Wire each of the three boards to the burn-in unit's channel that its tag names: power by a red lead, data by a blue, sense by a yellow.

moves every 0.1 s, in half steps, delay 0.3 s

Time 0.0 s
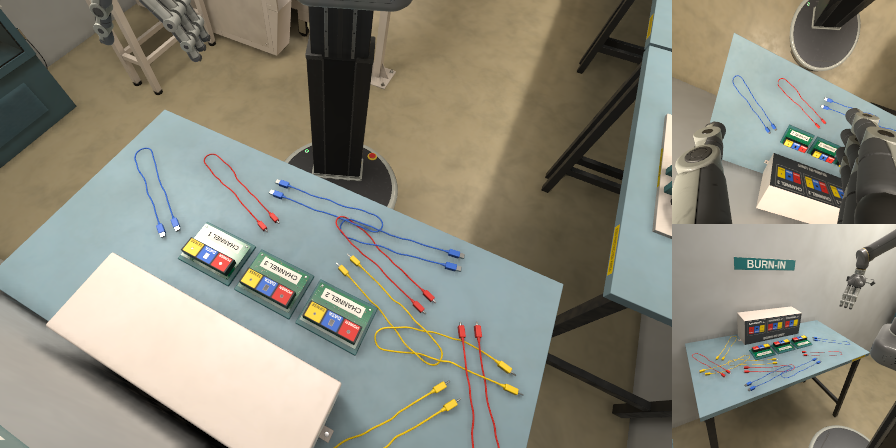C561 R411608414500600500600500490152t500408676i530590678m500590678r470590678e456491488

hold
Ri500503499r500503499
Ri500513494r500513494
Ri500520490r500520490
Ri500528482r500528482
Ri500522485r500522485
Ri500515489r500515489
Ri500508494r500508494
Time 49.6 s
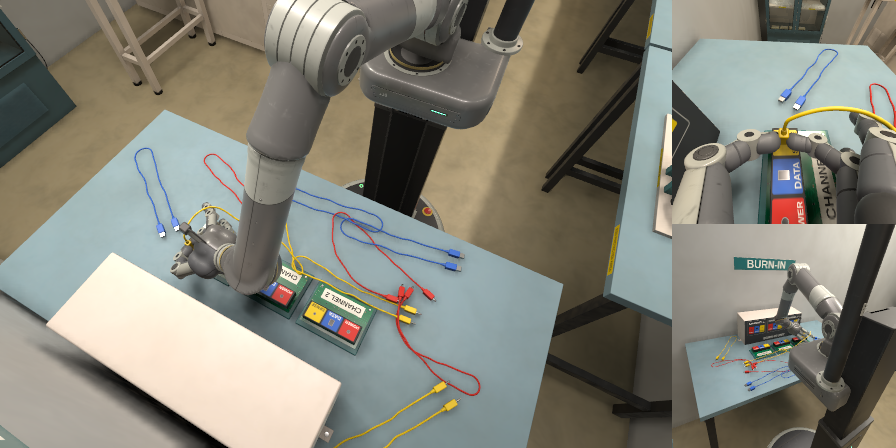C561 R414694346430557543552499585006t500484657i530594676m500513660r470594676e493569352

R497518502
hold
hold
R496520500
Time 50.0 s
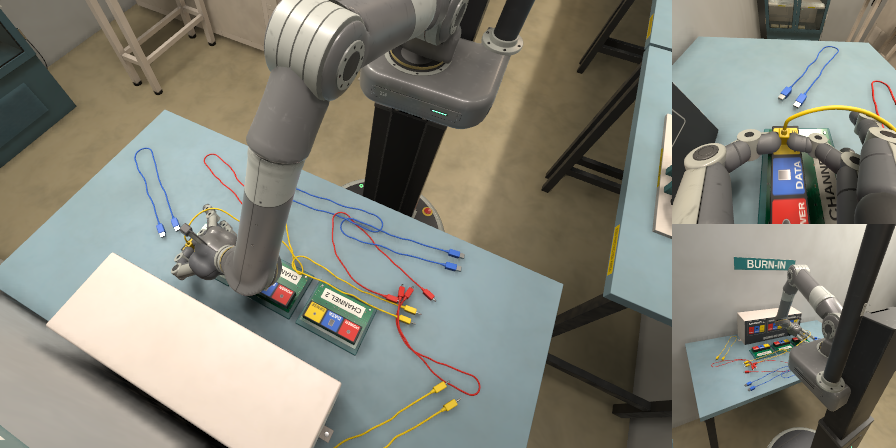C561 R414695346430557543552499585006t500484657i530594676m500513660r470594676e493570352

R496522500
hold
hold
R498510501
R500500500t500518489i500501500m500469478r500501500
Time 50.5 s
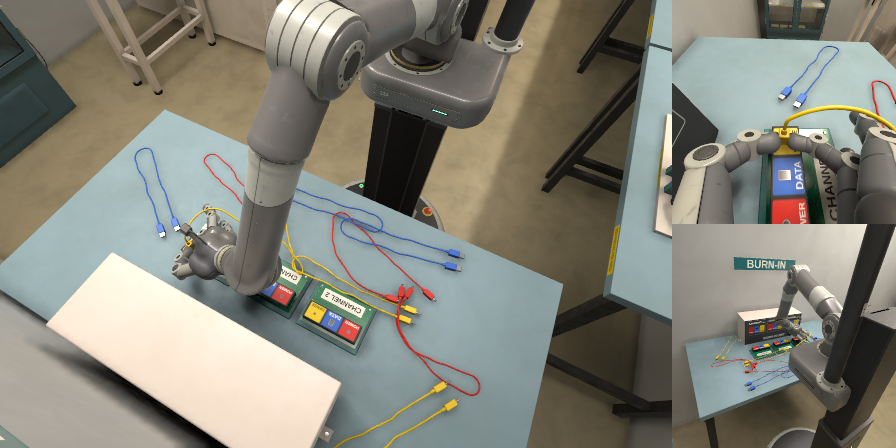C561 R414695346430557543552499585006t500484657i530594676m500514660r470594676e493570352

R500498500t500513492i500508496m500477485r500508496
Rt500503498i500519490m500493495r500517491
Rt500495501i500522486m500505500r500522486
Rt500494501i500519487m500507500r500516490
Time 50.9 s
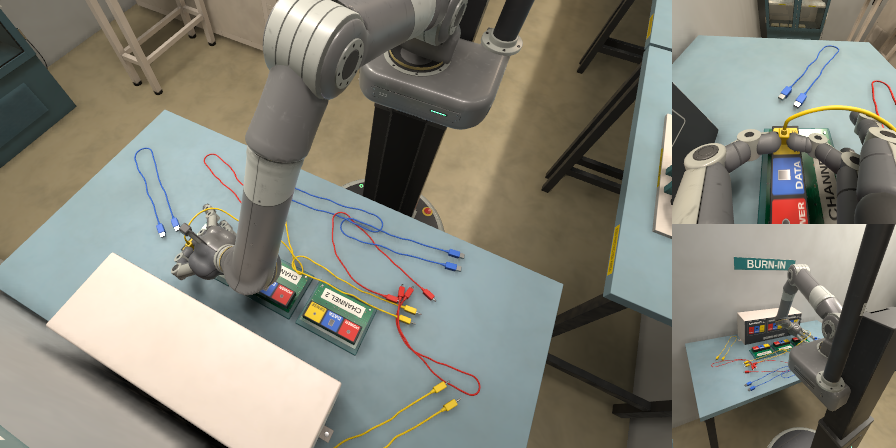C561 R414695346431558543552499585006t500484657i530596676m500513660r470596676e493569352

Rt500494501i500513489m500507500r500515488
Ri500513489r500510492
Rt500498500i500513488m500501500
R502498499t500498500i500513487m500502500
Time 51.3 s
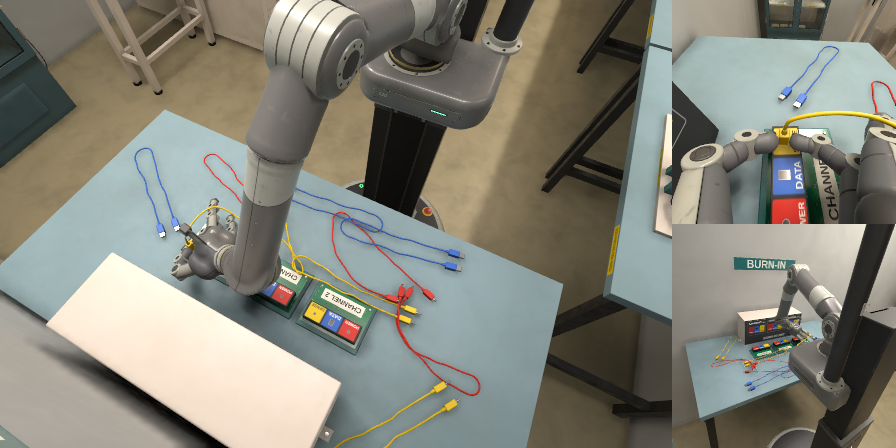C561 R414695345431558543552499585016t500479658i530616664m500519660r470617663e493569352

R514490492i500510489m500501500
R528482485i500509490e511480503
R540476481491496494500i500506493
R544474480481492484500
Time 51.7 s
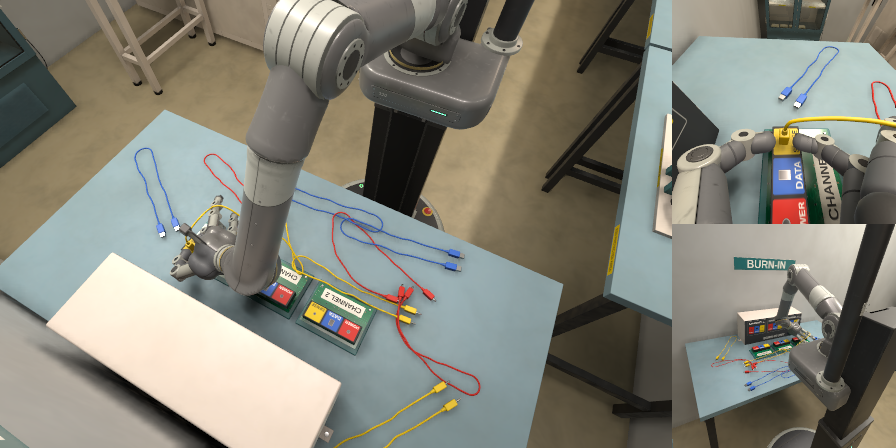C561 R415694345431558543552499585021t500477657i530627655m500521660r470624657e494568352

R546474479474490476500i500503495
R547478481472488473500i500503495
R546480479473488474500i500503494
R546480479477490477500i500504494
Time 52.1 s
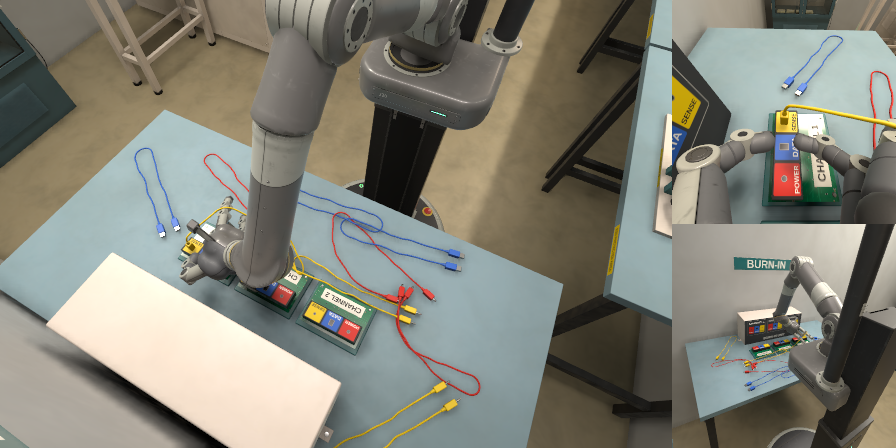C561 R426689339437572529547506588022t500477658i530627655m500522660r470624657e494555359

R541484482482494483500i500505492
R533486485488496488500i500506491
R527488491489492490500i500507490
R521486496487488489500i500508489
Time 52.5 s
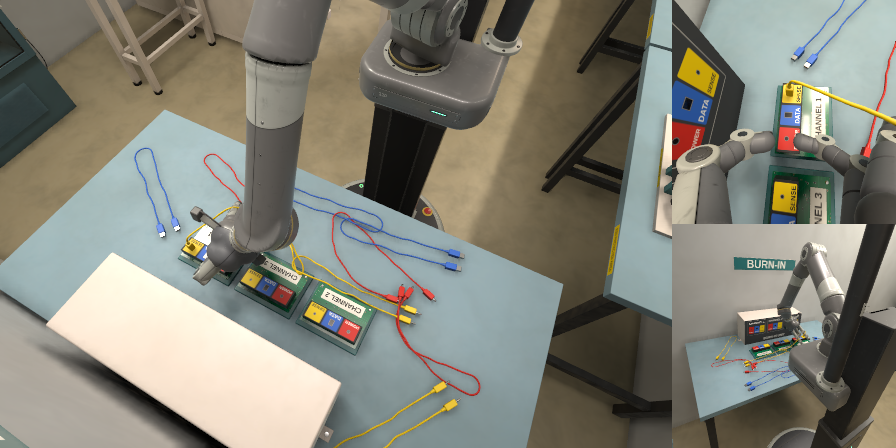C561 R434685335446583513542513590022t500477658i530625656m500522660r470624657e493542370

R517484501479480485500i500509488
R516486500474474481500i500509488e481462568
R515488502474474481500i500508488
R514490501476476484500i500507489
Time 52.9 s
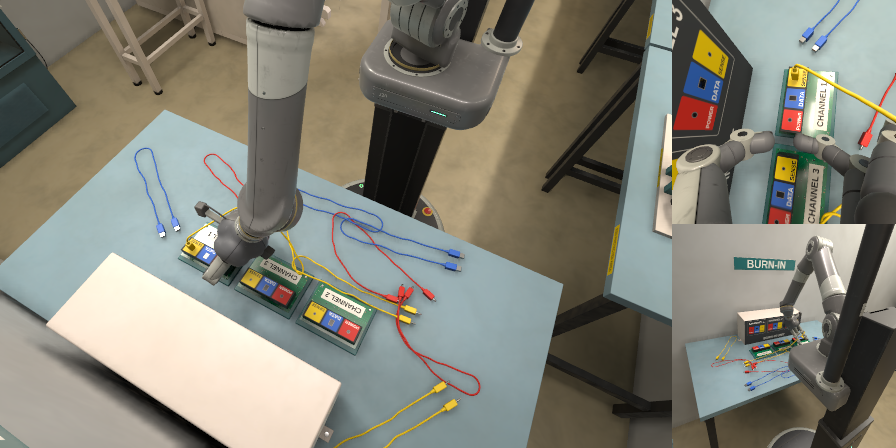C561 R440683333453588498534520592022t500476658i530628654m500522660r470624657e493535377

R514492501477478486500i500506490
R512492500478480487500i500505491
R507492503481482488500i500504492
R505494501481482488500i500504493
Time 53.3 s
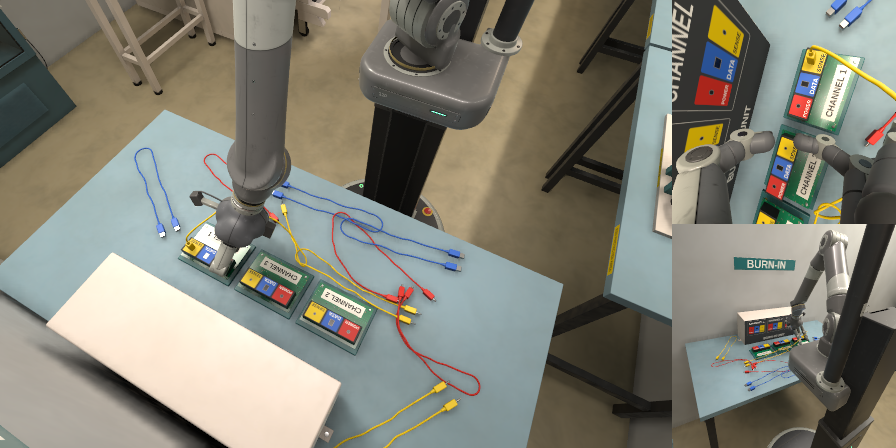C561 R444680332466590474520534592022t500476658i530632649m500522660r470624657e487530392

R506494499479482489500i500496504
R506492499478482490500i500493507
R504490500478480490500i500493507
R504490500475480490500
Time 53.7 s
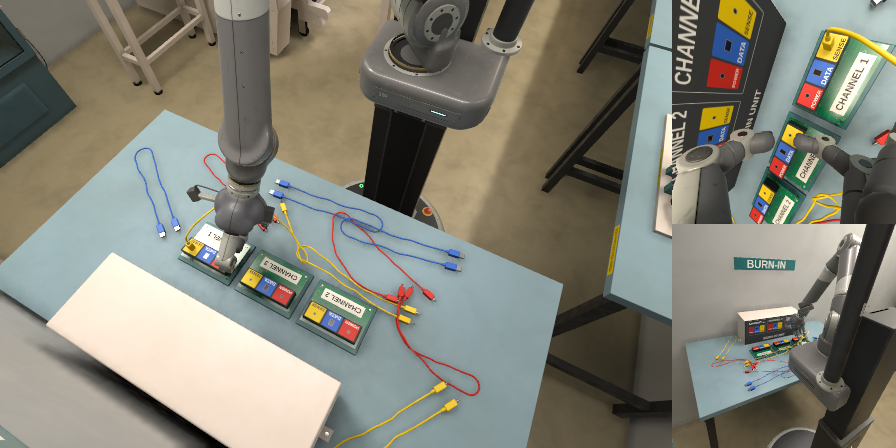C561 R446679332478588458511545589022t500476658i530632650m500522660r470624657e475534411

R508490498472478489500
R508486498467474488500
R509474492470476490500
R515452482482486494500e501510539
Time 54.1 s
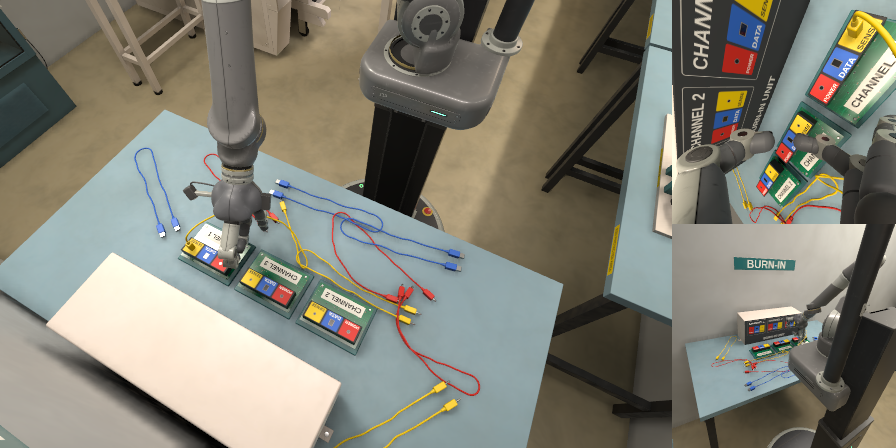C561 R448676331493580441502560580022t500476658i530622660m500522660r470624657e464545434

R521442473e520464495
R515446475497500499500e527452479
R505456481e522460479
R497470488e515474486
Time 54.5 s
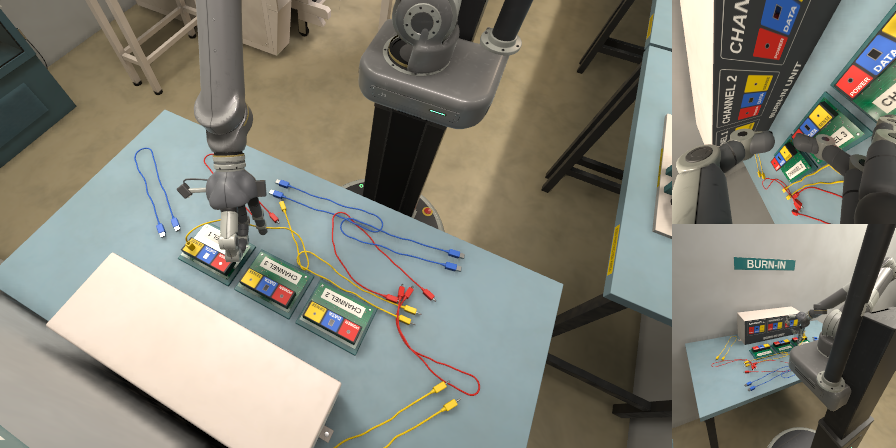C561 R452667327504571430497570571022t500476658i530621660m500522660r470624657e463548445

R498484492
R501494497
hold
hold
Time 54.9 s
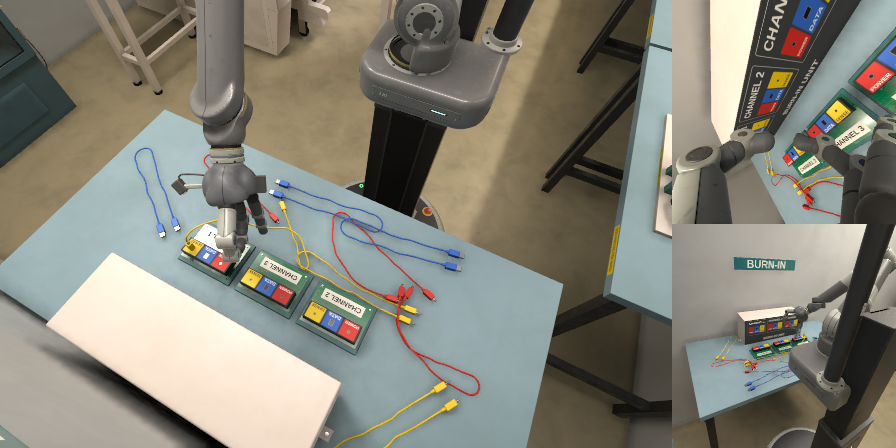C561 R452660324503571430497571571022t500476658i530621660m500522660r470624657e467541441

hold
R485494507504504495500t500498500m500502500
R472488515510510489500
R461494524519520481500
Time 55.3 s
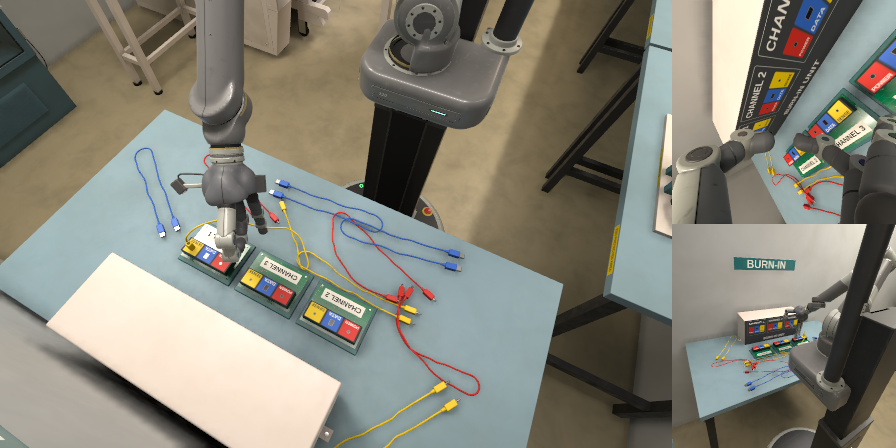C561 R452660325504571430498570571022t500476658i530621660m500522660r470624657e467541441

R451502527525528475500
R438504533527532474500t500499500
R426506540526532477500e527484425
R419510547524530481500e505504447
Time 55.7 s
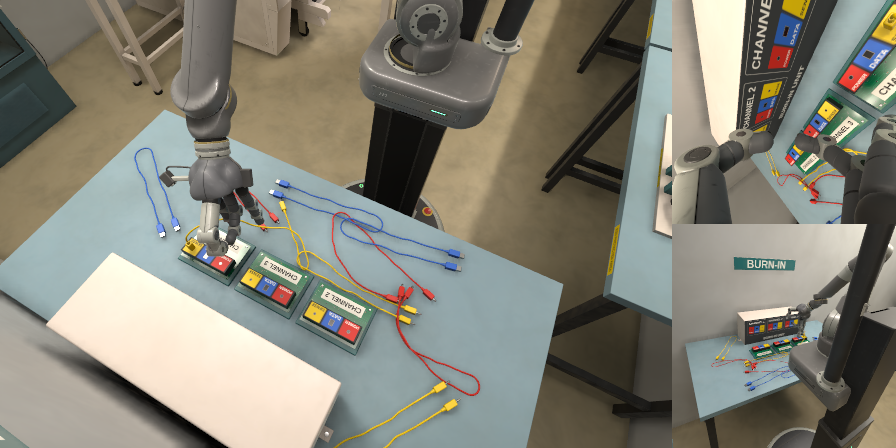C561 R444659329504578438517561578026t500475658i530621660m500524660r470624657e476530427

R413516553521526485500
R410518552519522489500
R408518553517522490500
R409518555517524490500
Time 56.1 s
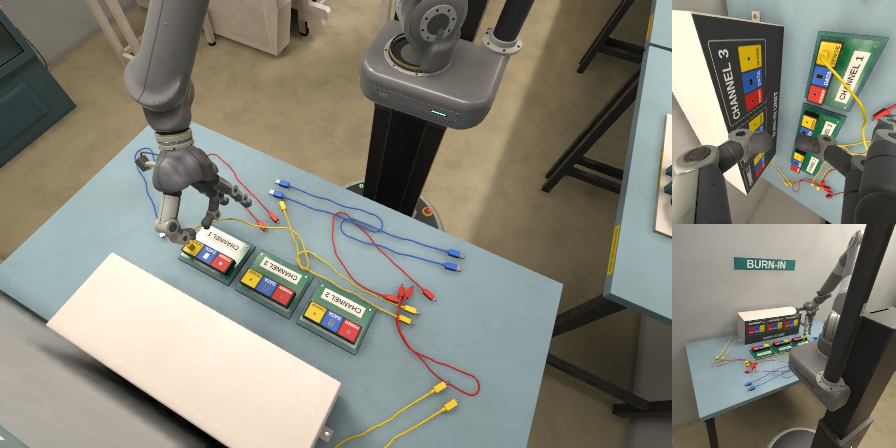C561 R427661340505587451543542580026t500474657i530621660m500524660r470624657e478530414

R413518553519526489500e470540478
R419516547522530489500
R423516542524536490500
R433518536527540491500e485546441
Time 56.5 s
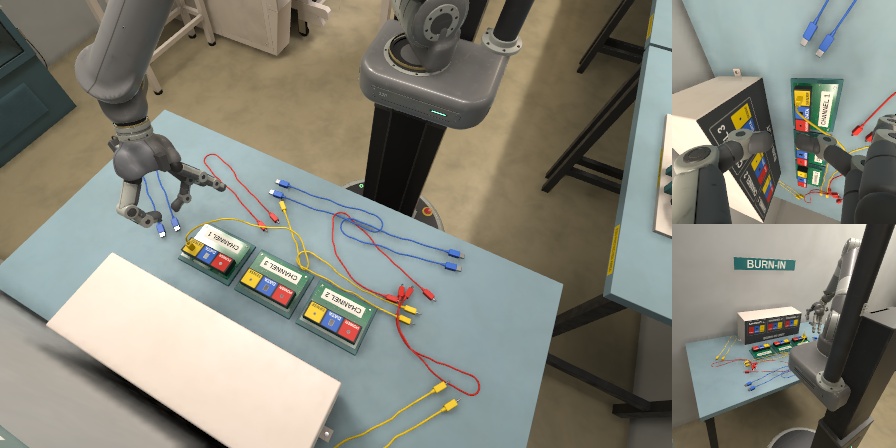C561 R407665352506593462560527575026t500474658i530621660m500524660r470624657e472538409

R442520531530542491500e488550435
R454518524526540493500e490548445
R467520518523534495500e491544459
R483522510515520498500
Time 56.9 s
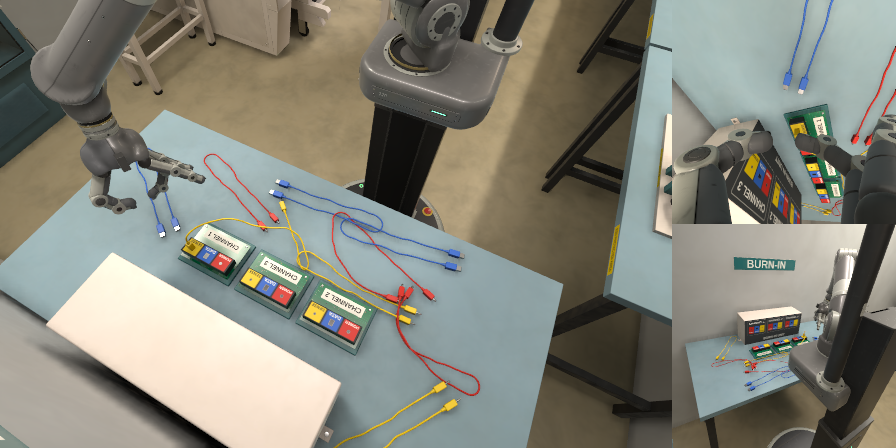C561 R391669361505598480582507557026t500474658i530621660m500524660r470624657e468548398

R493524504
R498516501501502502500
R500506500
hold
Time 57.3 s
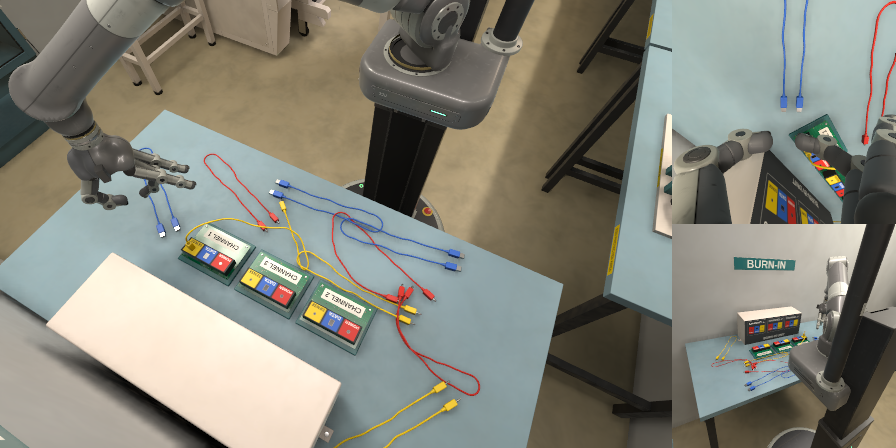C561 R386674364506599491590499544026t500474658i530621660m500524660r470624657e466556392

hold
hold
R499516503497500499500
R498534504492500495500
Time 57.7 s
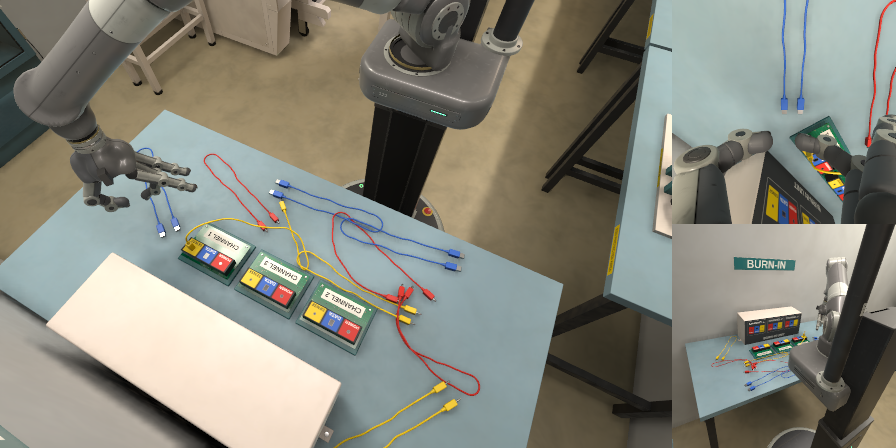C561 R386675364505599491590499543026t500474658i530621660m500524660r470624657e466556391

R495548508487498489500
R495556510482498485500
R496560512477498486500
R497560511475498482500
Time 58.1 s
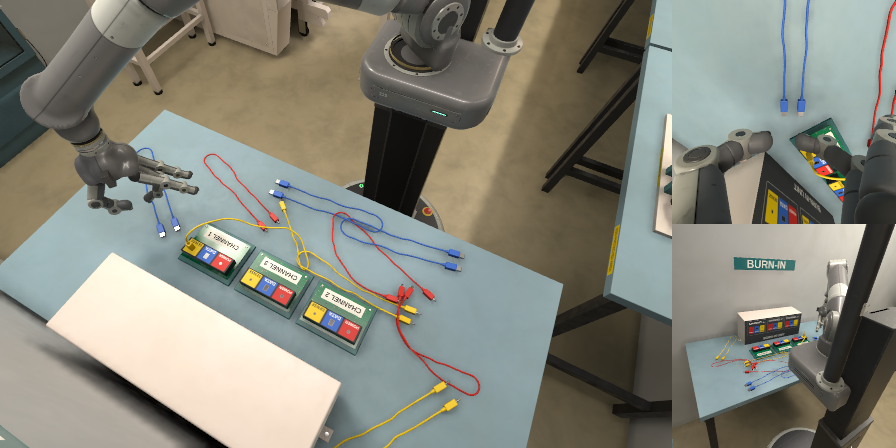C561 R386683365511598484590497544026t500474658i530621660m500524660r470624657e462562394

R496560509472498482500
R494560509471500480500
R495550508471500480500
R497542507472500482500
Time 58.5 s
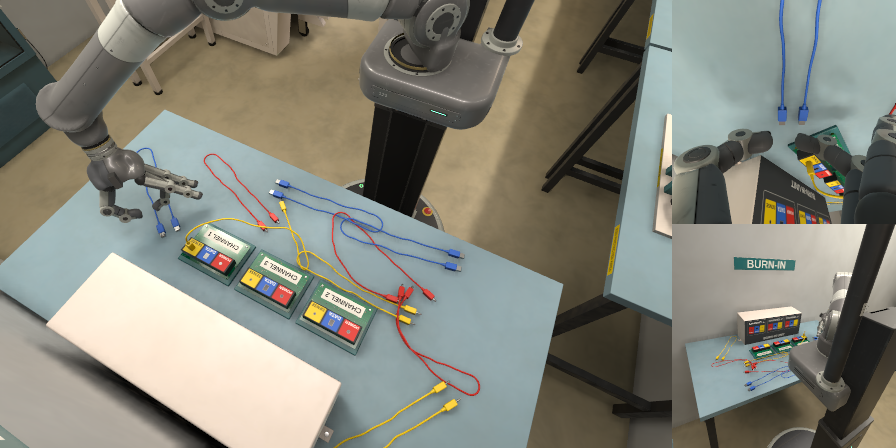C561 R385694367522592469589494546026t500474658i530621660m500524660r470624657e452579405

R499536503477500486500
R506532491487500494500
R511524479
R514512477500500500500
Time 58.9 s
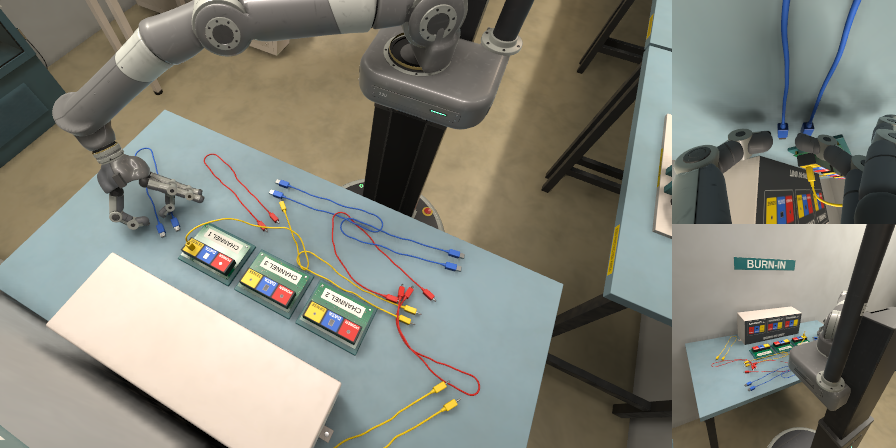C561 R385705368535580451587491548026t500474658i530621660m500524660r470624657e448604416

R510508482t500505500m500495500
R505508490
Rt500504501m500495500
R502506496t500503501m500495500
